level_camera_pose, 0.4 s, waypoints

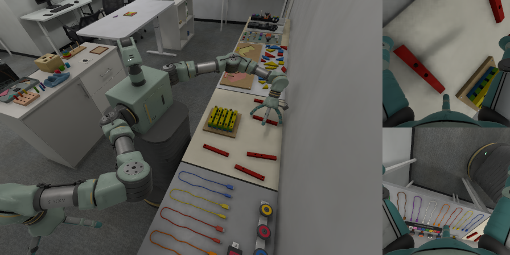R -445 641 141, 0 100 0, 49 0 87, 142, tips 0 -108 127, 96 55 129, -96 55 129. L 392 796 725, -24 87 -44, -42 -50 -76, 142, tips 0 101 134, 87 -51 134, -88 -51 134. Base. Camera 838, -4 75 66, 100 5 0
R389660285500600500549500587142t500500500i500500500m500500500 L598699431476587456458450424142t500500500i500500500m500500500 B500500500

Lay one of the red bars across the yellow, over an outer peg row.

Rt500499499 L598702431476587457458450424142
